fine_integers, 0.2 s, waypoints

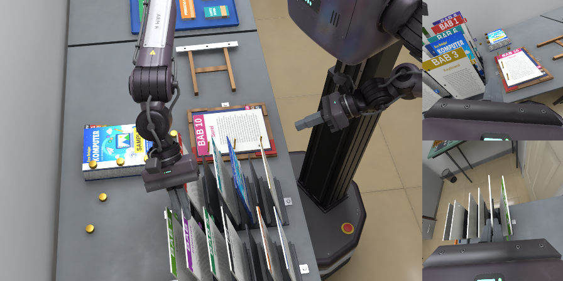R 602 141 273, 13 66 -74, 85 -46 -26, 3. L 183 56 173, 75 -43 -50, -63 -69 -35, 0. Base. Camera 852 582 1252, -34 -47 -82, -81 58 0
60203,14061,27313,-22114,-11719,-6079,263,18317,5614,17260,23892,-12215,15370,0,0,0,0

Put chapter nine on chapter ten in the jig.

59796,14352,28313,-22095,-11673,-6051,0,18338,5557,17253,23812,-12292,15409,0,2,10,-1
